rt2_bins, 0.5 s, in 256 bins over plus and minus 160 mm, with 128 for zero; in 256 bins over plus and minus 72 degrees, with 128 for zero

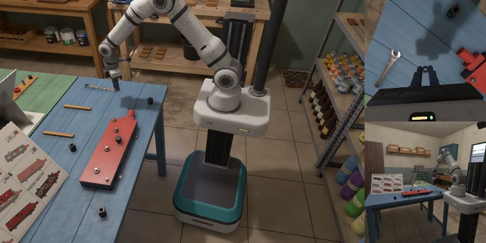R 67 -558 102, 0 0 -100, 68 73 0, 16. Base. Camera 1042 67 898, -70 -19 -68, -27 96 1

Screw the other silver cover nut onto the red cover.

0 216 166 128 128 128 197 239 128 128 128
